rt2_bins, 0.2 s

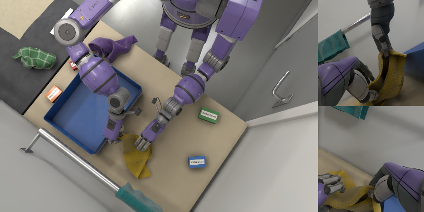R 600 -74 119, 17 18 -97, 97 -17 14, 0, tips 13 45 122, 19 59 126, 3 58 126, -12 51 122. L 591 10 65, 66 -28 -70, -69 14 -71, 26, tips 15 -26 124, 21 -66 125, 4 -67 125, -13 -67 122. Base. Camera 576 99 1302, -14 -5 -99, -36 93 0

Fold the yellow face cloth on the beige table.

0 128 128 128 128 128 128 255 128 128 128 128 128 128 128 128 128 128 128 128 128 129 128 128 128 128 181 128 127 128 128 128 128 128 128 128 128 128 128 128 128 128
